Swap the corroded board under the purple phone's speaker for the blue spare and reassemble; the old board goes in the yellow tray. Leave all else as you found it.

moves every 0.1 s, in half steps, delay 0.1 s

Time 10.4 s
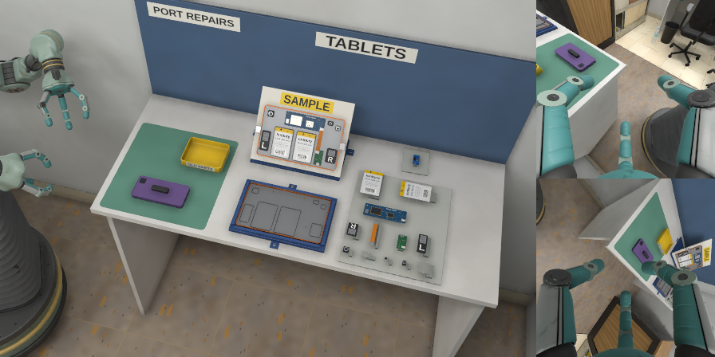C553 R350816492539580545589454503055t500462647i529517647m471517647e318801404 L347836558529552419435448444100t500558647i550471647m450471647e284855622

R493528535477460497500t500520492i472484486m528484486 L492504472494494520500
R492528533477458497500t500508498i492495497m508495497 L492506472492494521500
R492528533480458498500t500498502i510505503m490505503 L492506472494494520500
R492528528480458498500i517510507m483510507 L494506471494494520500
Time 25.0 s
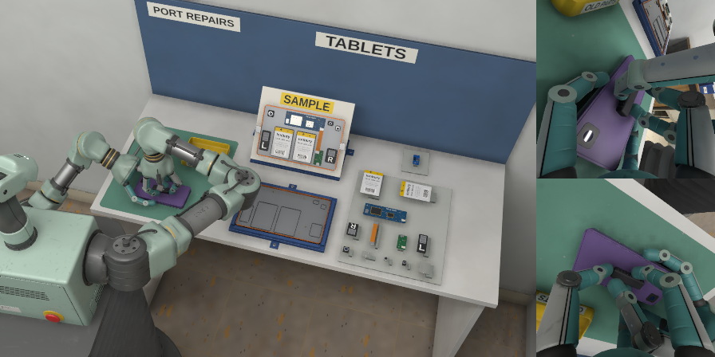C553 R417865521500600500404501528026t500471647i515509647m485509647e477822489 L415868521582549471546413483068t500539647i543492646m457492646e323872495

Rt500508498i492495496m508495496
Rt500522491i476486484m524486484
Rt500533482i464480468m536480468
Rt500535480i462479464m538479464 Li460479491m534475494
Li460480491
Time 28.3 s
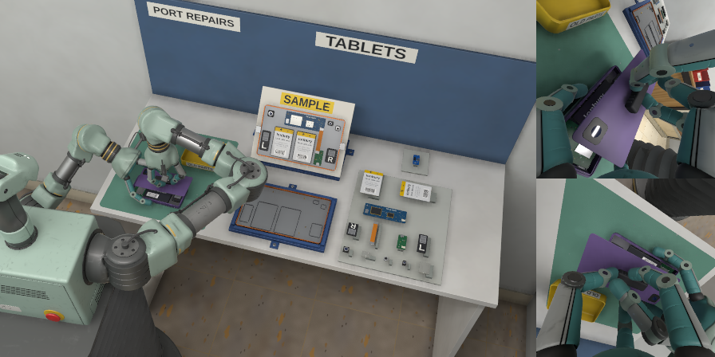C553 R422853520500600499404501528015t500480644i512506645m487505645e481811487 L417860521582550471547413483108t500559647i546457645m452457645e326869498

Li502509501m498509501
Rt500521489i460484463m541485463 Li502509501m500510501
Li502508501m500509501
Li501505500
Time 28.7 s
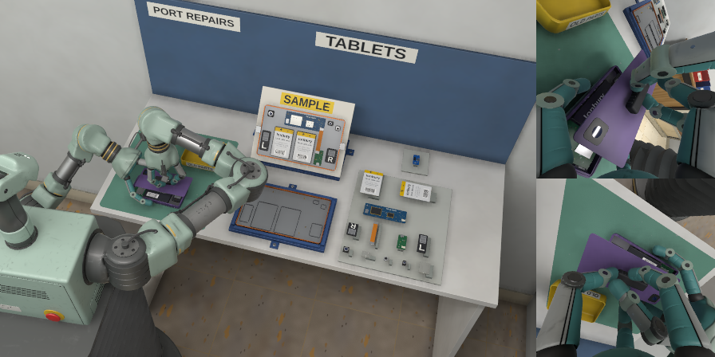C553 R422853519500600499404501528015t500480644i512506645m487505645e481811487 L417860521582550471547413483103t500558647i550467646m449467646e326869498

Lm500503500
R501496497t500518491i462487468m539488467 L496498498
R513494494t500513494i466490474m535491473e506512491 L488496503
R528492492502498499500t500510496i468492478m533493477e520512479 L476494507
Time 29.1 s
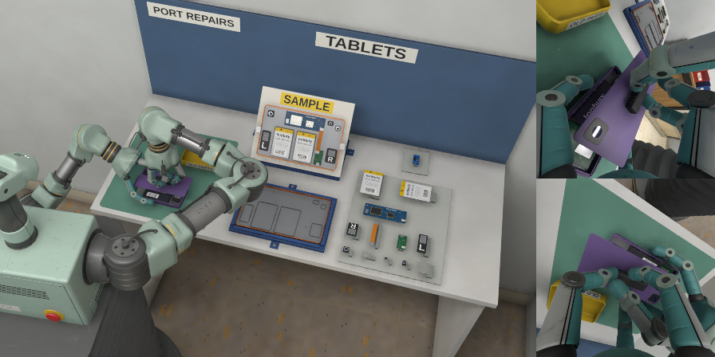C553 R423853519500600499404501528016t500480644i513506645m488506645e482811487 L417860521582550471547413483101t500559647i550471646m449471646e326869498

R552490494500496500500t500508497i470493480m531494479 L467494511
R571486502500492500500t500506498i471494482m529495481 L464492510t500497500i496502500m504502500e481500507
R583484522501486502500t500505498i472495483m528495482 L480492505501500502500t500489500i489506500m511506500e492498510
R587482543501478502500i473496484m527495483e526498470 L496488500503500505500t500489500i489506500m511506500
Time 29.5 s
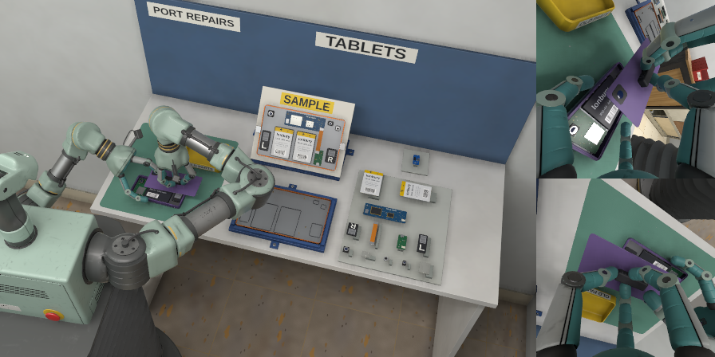C553 R433852520500600500403500524017t500479645i513506645m487507645e487812480 L412859523582550471547413483093t500555647i547473646m453473646e322869499

R571484571501470502500t500504498m526496484e504502495 L511488496504502507500t500492500i490506500m511506500
R551486593501464502500i474496485e479500524 L515492493502502508500t500495500i490506500m510506500
R517492606499460503500t500504499i475496486m526496485e456500550 L515496491502502508500t500490500i490506500m510506500
R489496609499458503500e435506567 L514498492502502508500t500488500i490506500m510506500
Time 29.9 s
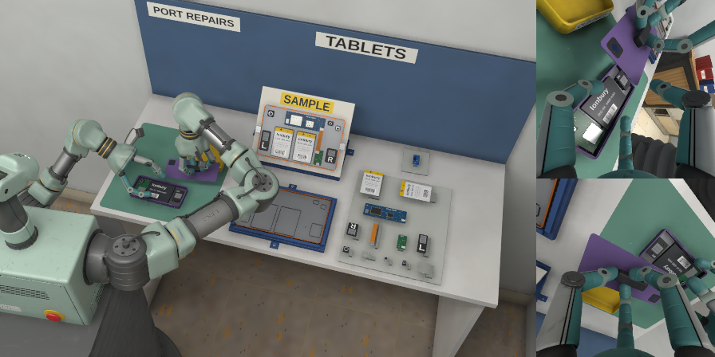C553 R443850533498600499400498506017t500479645i513507645m487507645e486812482 L414858522579554471551416482066t500544647i534480647m466480647e324867501

R462500607501458502500t500503499 L515496491504502507500t500488500i490506500m510506500
R443504602502460503500m525496486 L517496490502504508500t500487500i490506500m510506500e511478519
R429510595502464503500i476496486 L518496491502504508500t500487500i490506500m510506500e508476521
R419514586502466503500 L516496492502502508500t500487500i490506500m510506500e505476523
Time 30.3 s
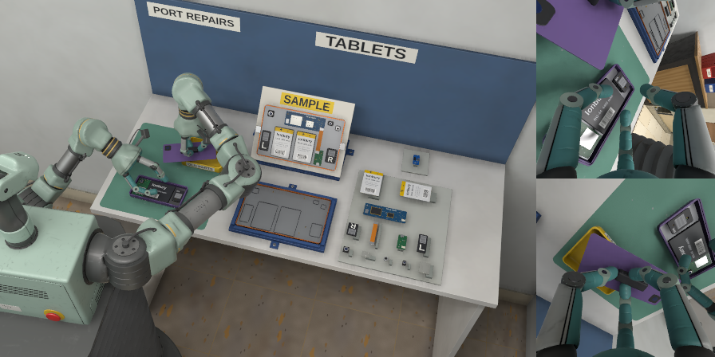C553 R436851551496600498402496483017t500479645i513507645m487507645e473813494 L417858521576558471554419479037t500527647i522487647m478487647e326864503

R409520578501468502500e391514563 Lt500487500i490506500m510506500
R405524571503470501500 L504498495502500503500t500494498i494504498m506504498
R406528561503474501500 Lt500497500i498502500m503501500
R410534552503476501500 Lt500495498i495503497m506503497
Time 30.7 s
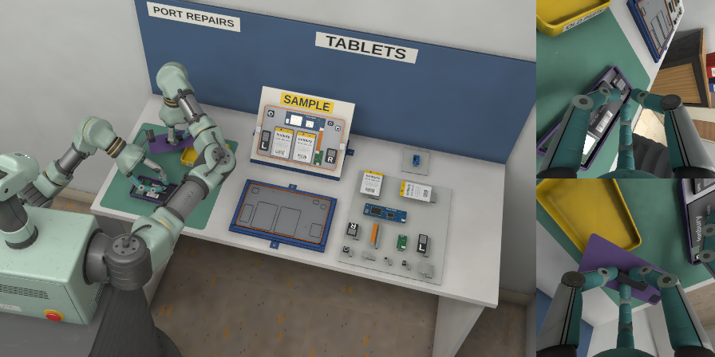C553 R422855564495600498406495466017t500479645i513507645m487507645e455815504 L419858520574560471556420478016t500517646i514492646m486492646e326862505

R423540539501482502500 Lt500489496i487507494m513507494
R438542528501486502500 Lt500498499i498501499m502501499
R458538516503492501500 Lt500495498i493504497m506504497
R474534507503494501500 Lt500505503i506497504m494497504
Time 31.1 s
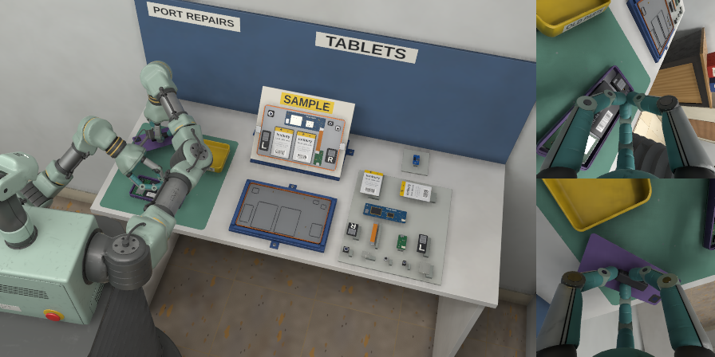C553 R411862570494600497410494458017t500479645i513507645m487507645e442819508 L418858520574560471556420478003t500511644i508496643m493496643e326862505

R489528502 Li505497503
R496526498
R499520498
R499514498 Lm499499500
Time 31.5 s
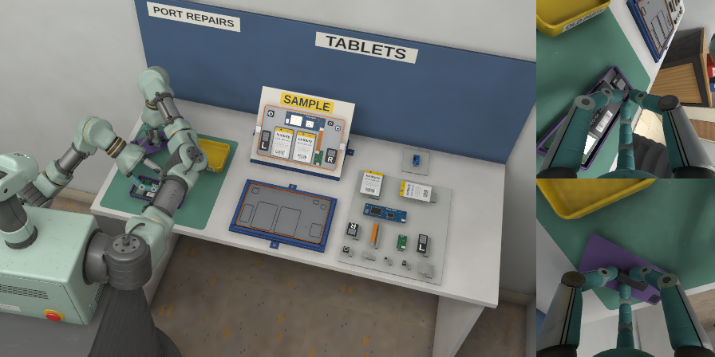C553 R409867570494600498410494456017t500479645i513507645m487507645e440823508 L419858520574560471556420478012t500514647i512493646m488493647e326862505

R498510497
R500506496
R500504496
hold
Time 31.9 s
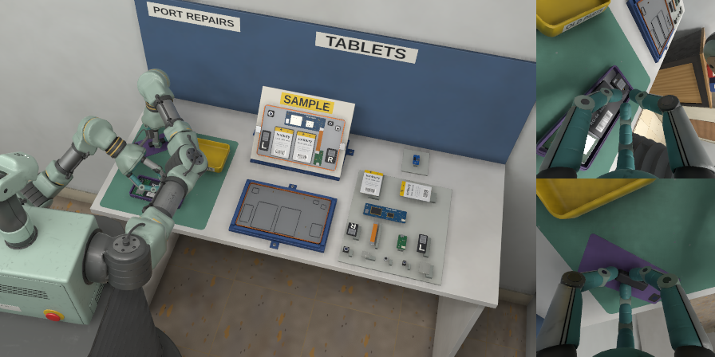C553 R409868570495600498410495456017t500479644i513507645m487507645e440824508 L418858520574560471556420478013t500515647i513493646m487493647e326862505

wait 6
Rt500501500i488496494m513496494
Rt500499500i499500500m501500500
Rt500498500i501501500m499501500
Rt500497500i502502500m498502500
Rt500496500i502502500m498502500
hold
Ri502502500m498502500
Rt500497501
Rt500497502
Rt500496502i501502501
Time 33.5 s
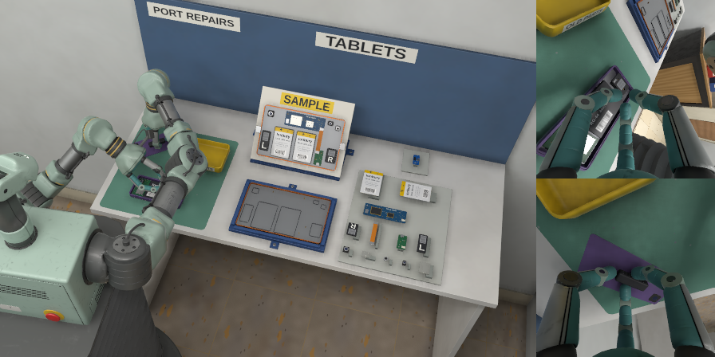C553 R409869570495600498410494456025t500477644i517510645m483510645e440824508 L418858520574560471556420478013t500515647i513493646m487493647e326862505

Ri501501501
Ri500500501
Rt500495502
R500500496 L502498499
R501498497
R501492497t500495502
R501484497i500500499 L499498498
R500472496i500500499
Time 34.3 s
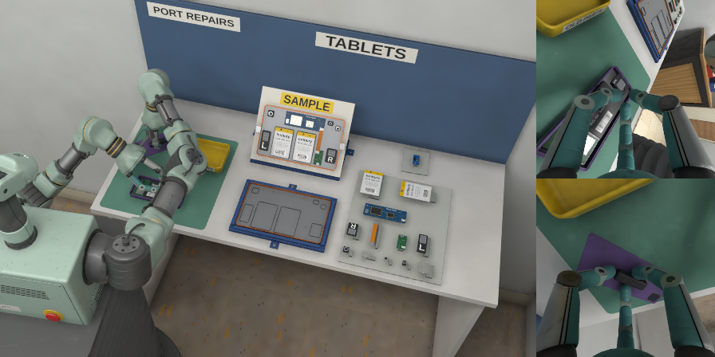C553 R409868570494600498410494457027t500473645i517510646m483510645e440823508 L419858520574560471556420478013t500515647i513493646m487493647e326862505

R500460496t500500501i502501500m498501500
R500452496t500503500i505503501m496503501
R504444495500502500500t500499500i509505501m492505501
R513438494m493504501
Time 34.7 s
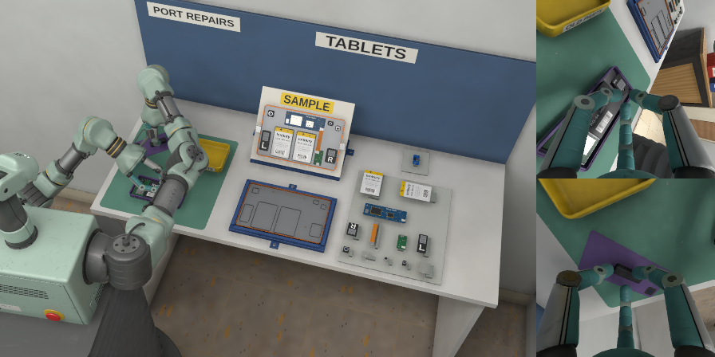C553 R409862570494600498410494457032t500473646i519511646m481511646e441819508 L419858520574560471556420478013t500515647i513493646m487493647e326862505

R533432492501506497500
R557430486500512496500
R582432476500520493500
R599438466499526491500
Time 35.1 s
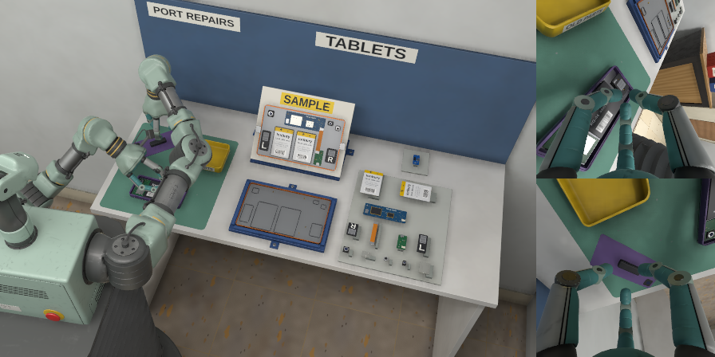C553 R415852569496600498408496460042t500470646i525515646m475515647e448811508 L419859520574560471556420478013t500515647i513493646m487493647e326862505

R605446453500530488500 L497500499
R604456440502534487500 L491508501
R593466425501538486500m499500500 L488516503
R577478411500540484500t500499500 L484520505
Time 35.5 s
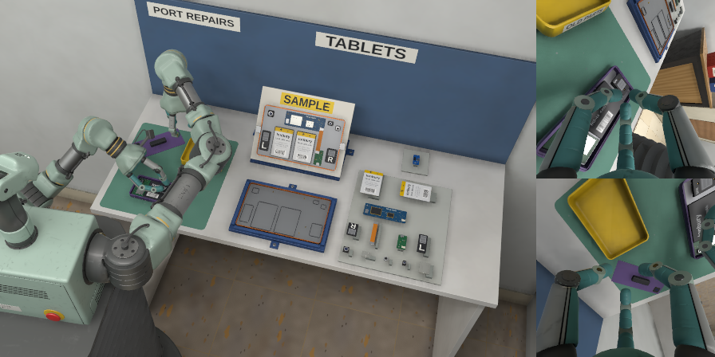C553 R433844562502600499403502477043t500470646i525515646m475515647e464804500 L418859521574560471556420478013t500515647i513493646m487493647e325863505

R554490400500540484500 L486522504
R533500389500540484500 L489522502
R510512382500540484500 L493522500
R488520379499540487500 L496520498
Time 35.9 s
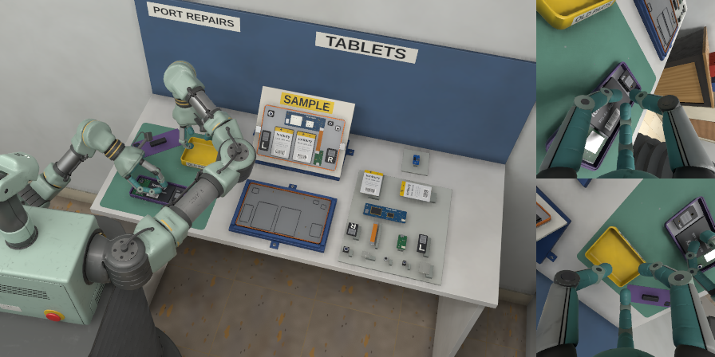C553 R442843546511599499401511500044t500470646i525515646m474515647e479798490 L416863521574560471556420478013t500515647i513493646m487493647e323864503

R470530380499536487500 L499518498
R456538389498532489500 L499518498
R451546403499526491500 L497518499
R453550423499520494500 L497522499i501498501
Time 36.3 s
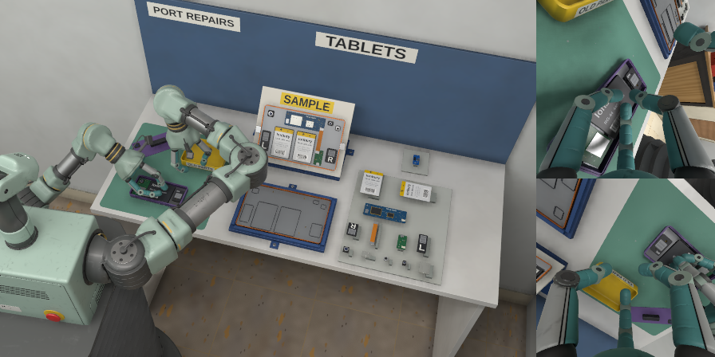C553 R439848527518598496404518520044t500470646i525515646m474515647e483795486 L416866521574560471556420478011t500515647i512495646m488495646e323866502

R461550444500514496500 L500522500
R473548463498508497500 L500520500498500501500i502494502m498494502
R482540478 Li504492503m497493503
R491528489 Li505491504m496491504
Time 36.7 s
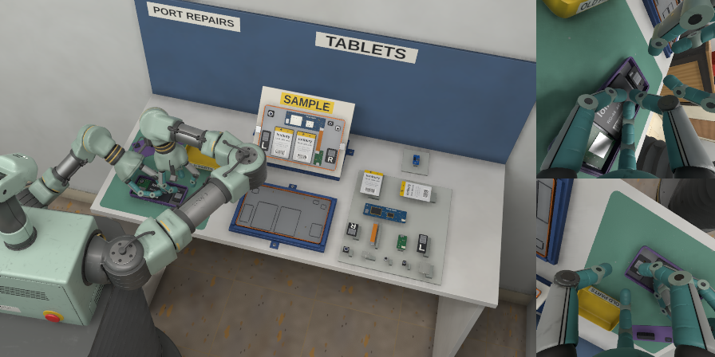C553 R433856517520598494406521527044t500470646i525515646m474515647e482797487 L416867521575560471556420477008t500515647i510500644m489500644e322866502

R495516496500502500500 Li506489504
Lm495489505
Li507487505m494488505
Li508486505m494487506
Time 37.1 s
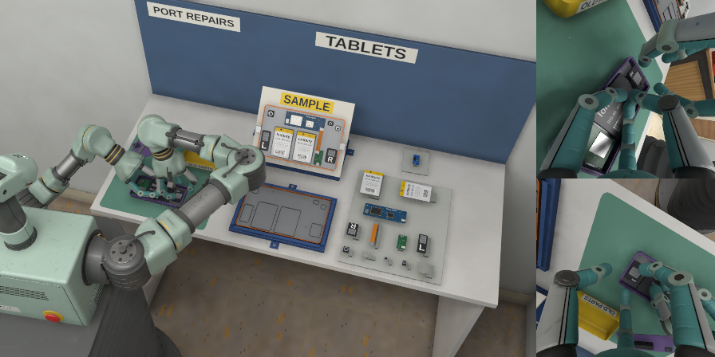C553 R432859516521598494407521528044t500470646i525515646m474515647e482799487 L416867521575560471556420477008t500515647i510500644m489500644e322866502

Li509485505m493486506
Li509483505m493485506
Li510482505m492483506
Li510481505m491482506
Li510480506m491481506
Li510480506m490480506
R501500502 Li511479506m490479506
Li511478506m490478506
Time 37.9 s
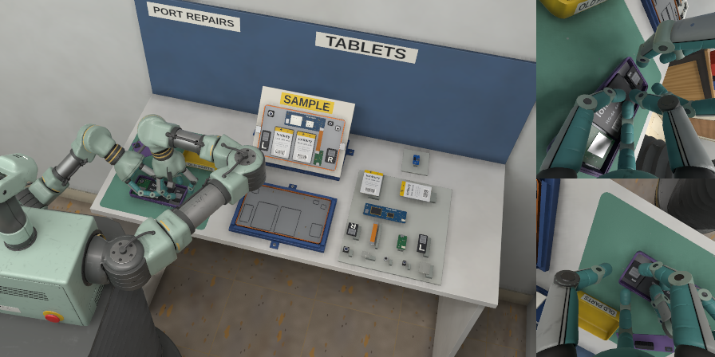C553 R432859516521598494407521528044t500470646i525515646m474515647e482799487 L416867521575559471555420477008t500515647i511497645m489497645e322866502

Li511477506m490477506
Li512476506m489476506
R499498498
R499500498 Li513476506m488475506
R501508497498498501500e503518498 Li513475506
R502520496498496501500 Li514475506m488475506
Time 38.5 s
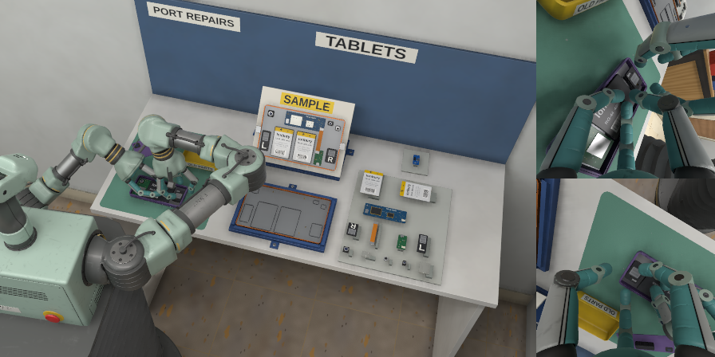C553 R432860516521598494406521528044t500470646i525515646m474515647e482800487 L416866521575559470555419478009t500515647i511495645m489496645e323866502

R502526496 Li514474506m487474506
R502526499 Li515474506
R500522500 Lm486473506
R498518501 Li516474505m486473505
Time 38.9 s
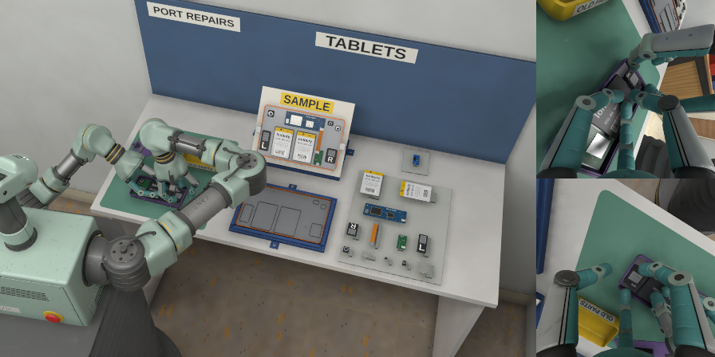C553 R433864516520598494406521527044t500470646i525515646m474515647e482804487 L416866521575559470555419478010t500515647i511494645m489495646e323866502

Li516473505
R498506501t500503500i497498500m504498500 Lm485473506
R500504500t500511500i491495500m510495500 Li517473506m485473506
R500504500t500503499i495497498m506497498 Lm485473506
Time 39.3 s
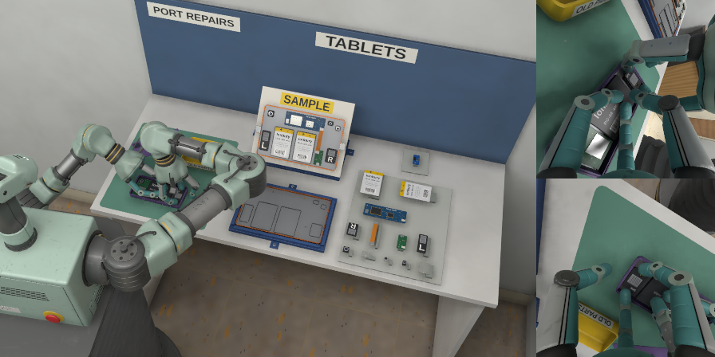C553 R432866516520598494406521527041t500471646i524514646m475514647e482805487 L417866521575559471554419477011t500515647i511493645m489494646e323866502

Rt500509497i486493495m514492494 Lm484472505
R499504498500500500500t500515494i477488489m523488489 Li518474506
Rt500516494i475487488m525487488 L497526502m484472506
R500502500 Lm484472506
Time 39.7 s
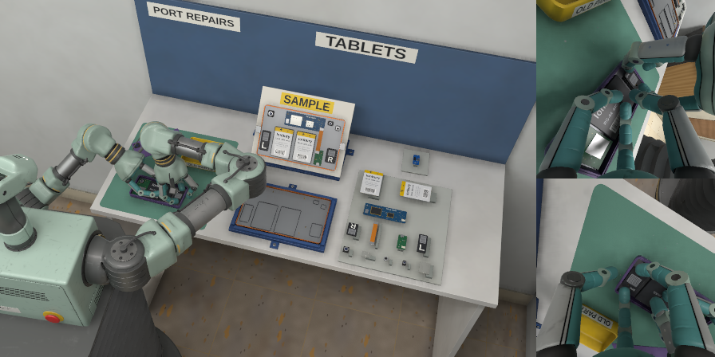C553 R432866516520598494406521526027t500486642i523510646m476510647e482806487 L416866521575559471554419477012t500515647i512493646m488493646e323866502

Rt500503499i476490488 Li518473507m484472506
R502502499
R502500499t500499500 Lm483472505
R502500499 Lm484472505
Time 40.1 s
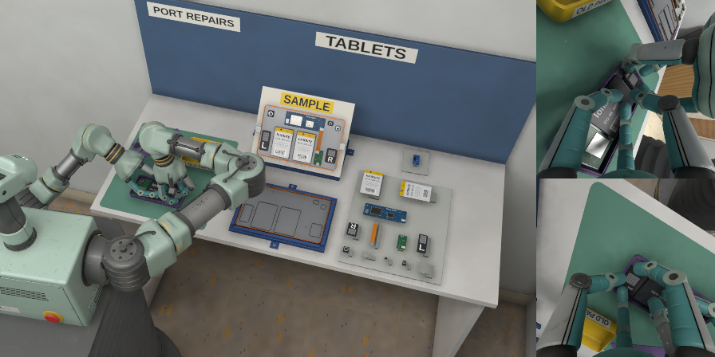C553 R431866516520598494406520526022t500492640i522507646m476507646e482806487 L416866521575559471554419477013t500515647i512493647m488493647e323866503

R502500499 Li518474505
hold
R502500499
hold
R502494499
R504490500 Li519474505
R504486500
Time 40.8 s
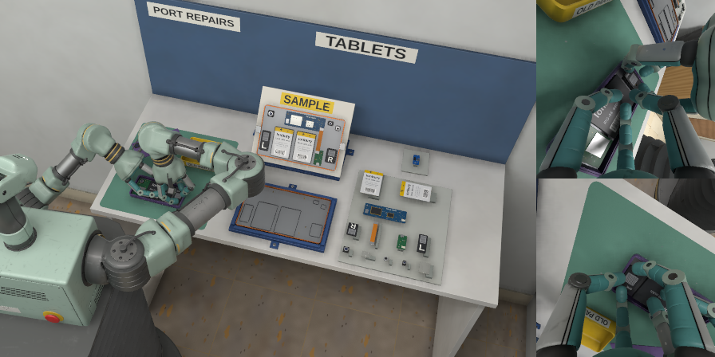C553 R431866516520598494406521527022t500491640i522506646m476506647e481805488 L416866521575559471554419478013t500515647i512493647m487493647e323866503

R503482501
R502478499
R502478499
R500482500
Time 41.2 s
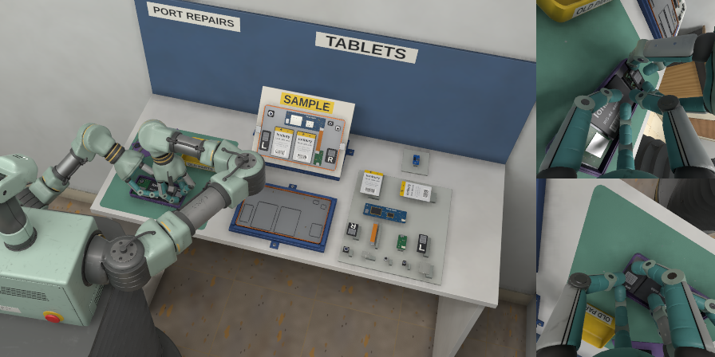C553 R431863516520598494406521527021t500491640i523505646m477502646e482803487 L416866521575559471554419477013t500515647i513492647m488492647e323866503

R498480501
R498476501m524498489
R500476500 Li519475505
R500482500
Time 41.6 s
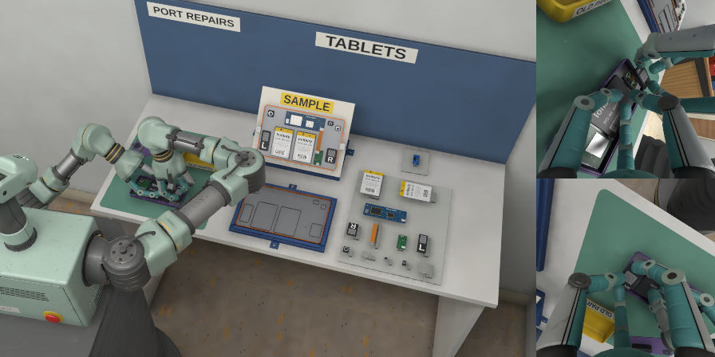C553 R431860516520598494406521527021t500491640i523505646m478501645e482800487 L416866521575559471554419477013t500515647i513492647m487493647e323866503

hold
hold
hold
R508496498i476493488m523496489
R520492495t500497502i480496491m519498492
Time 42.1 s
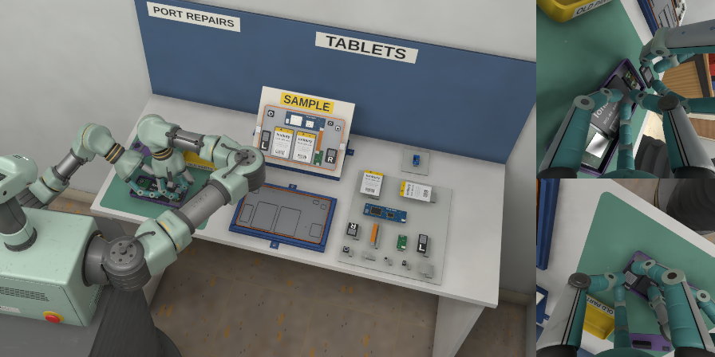C553 R432859516520598494406521527021t500491640i523504646m478501645e482799487 L416866521575559471554419477013t500515647i513492647m487493647e323866503

R538492489500498500500t500491505i489501497m510503498
R553494487t500488506i496505500m503508501e537512461
R562500483500496500500t500490505i497506501m502509502
R569508482i495506500m503507501 Li518476505
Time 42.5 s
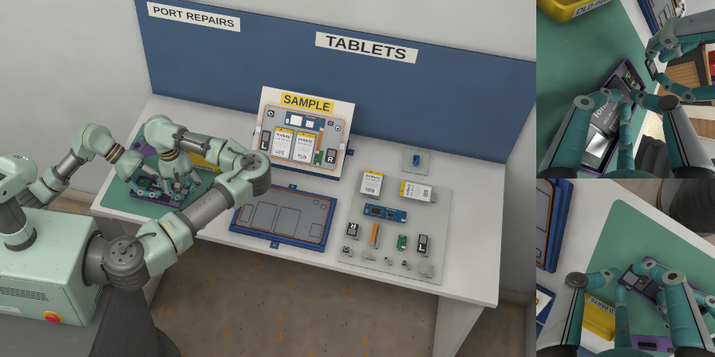C553 R439858514520598494406521526030t500480646i523509647m477507647e487800482 L416866521575559471554419477014t500515647i513492647m487492647e323865502

R562518483m504505500
R550524486500498500500i494502499m505505499
R533524492i494501498m507504498
R519524496i493500498m508503498 Lm483473506
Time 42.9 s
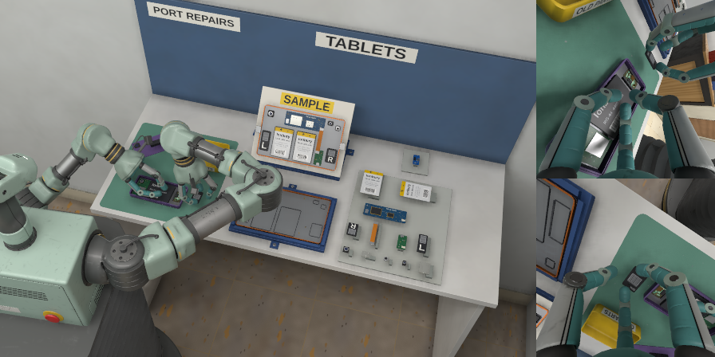C553 R448862512520598495405520524034t500478647i522513648m477514648e493804474 L416866521575559471555419477013t500515647i513492647m487493647e323865502

R508524498m508500498
R502524499i491499497m509499497
R500520500i491498497m510498497
R498514501i490498496m510497496
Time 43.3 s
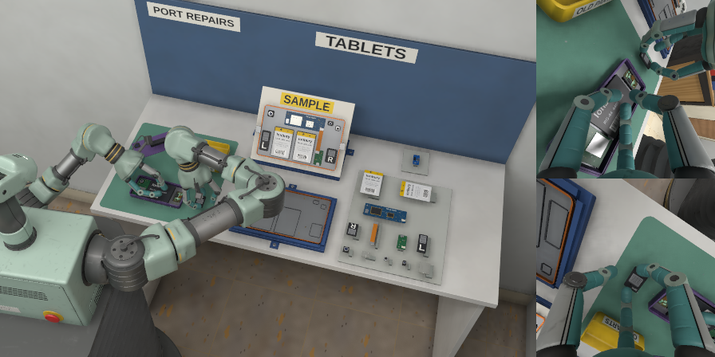C553 R449866512520598495405521524034t500478647i523513648m477515648e494807473 L416866521575559471555419477014t500515647i513492647m487493647e323865502

R498510501i489497496m511496496
Rt500495500i493500496m508498496 Li518477505
R498504501t500487500i501505497m500503496
Ri503506497m498504496 Lm483473505
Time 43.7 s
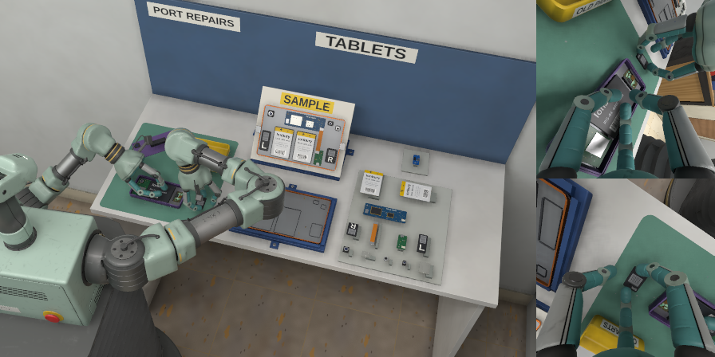C553 R449867512520598495405521524038t500473647i523513646m477514647e494808473 L416866521575559471555419477014t500515647i513492647m487493647e323865502

Ri503506498m497504497 Li517477506
Ri504504499m495503500
Ri505501501m494501502
Ri504499502
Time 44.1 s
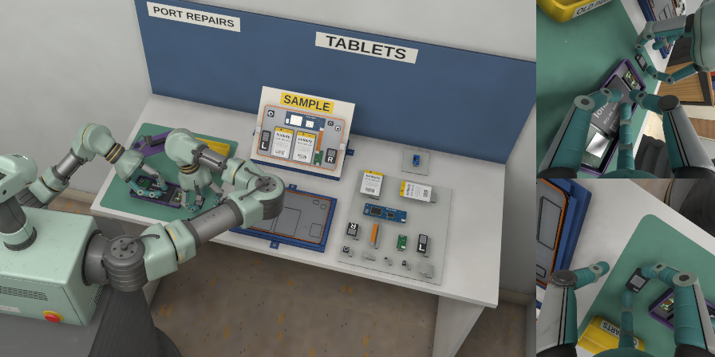C553 R449867512520598495405521524052t500465647i528519645m472518645e493808473 L416866521575559471555419477014t500515647i513492647m487493647e323865502

Rm497499502
Ri501499501
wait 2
R500492500 Li517478505
R500486500
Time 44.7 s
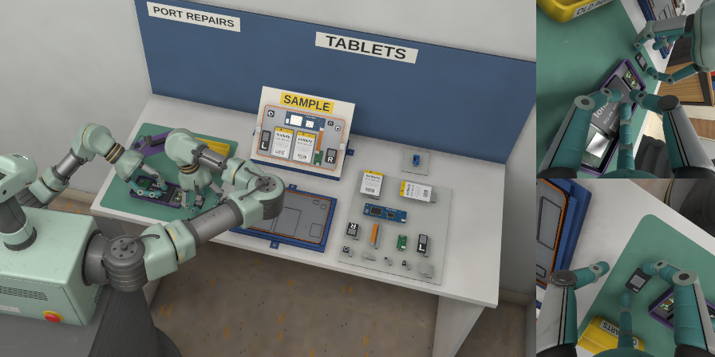C553 R449867512520598495405520524054t500465647i530518646m469518647e493808473 L416866521575559471555419477014t500515647i513492647m487493647e323865502

R500474500
R497466499t500505500i497498500m504498500
R489458502499500498500i496497500m505497500 Lm484473505
R478454506t500505500
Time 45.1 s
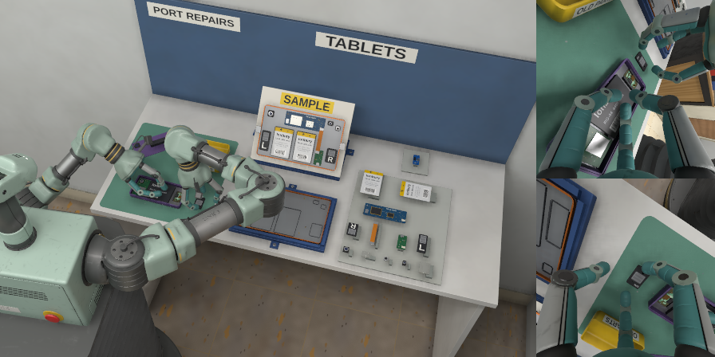C553 R449863512520598495405521524048t500469647i528516646m472516647e494804473 L416866521575559471555419477013t500515647i513492647m487493647e323865502

R456458512499502494500t500501500i499499500m502499500
R436464518498504492500t500505498i494497498m506497498
R427480518498504492500t500501500i498499500m501499500
R430492519498502492500t500505499i495497499m506497498e440482564
